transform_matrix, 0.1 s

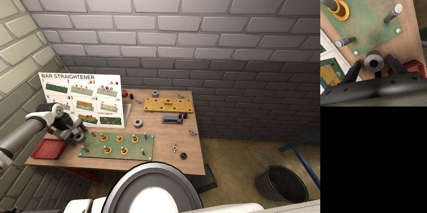R 599 384 29, 0 0 -100, -91 43 0, 77. Base. Camera 247 -10 629, 64 -9 -76, -13 -99 0
matrix: -0.425 -0.905 -0.005 0.599 -0.905 0.425 -0.002 0.384 0.004 0.003 -1.000 0.029; gripper: 0.077
base: 0.000 0.000 0.000

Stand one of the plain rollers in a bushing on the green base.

matrix: -0.425 -0.905 -0.004 0.599 -0.905 0.425 -0.001 0.384 0.002 0.003 -1.000 0.022
